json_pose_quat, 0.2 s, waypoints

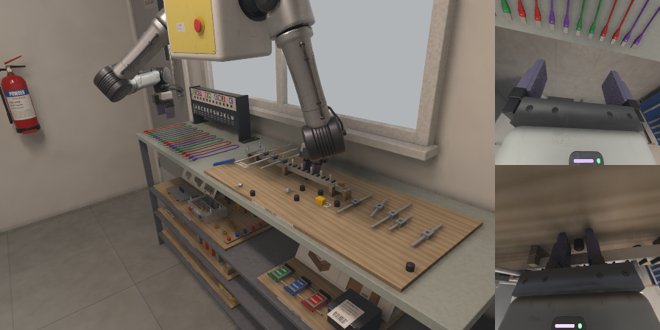R 272 -121 830, -26 0 -97, -2 -100 0, 28. L 39 569 991, 0 0 -100, 0 -100 0, 94. Base. Camera -559 -888 1337, 54 75 -38, 80 -60 -6
{"right": {"position": [0.272, -0.121, 0.830], "rotation": [0.001, -0.991, 0.011, 0.131], "gripper": 0.028}, "left": {"position": [0.039, 0.569, 0.991], "rotation": [0.000, -1.000, 0.000, 0.000], "gripper": 0.094}, "base": [0.000, 0.000, 0.000]}

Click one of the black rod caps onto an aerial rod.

{"right": {"rotation": [0.001, -0.991, 0.011, 0.130], "gripper": 0.000}}
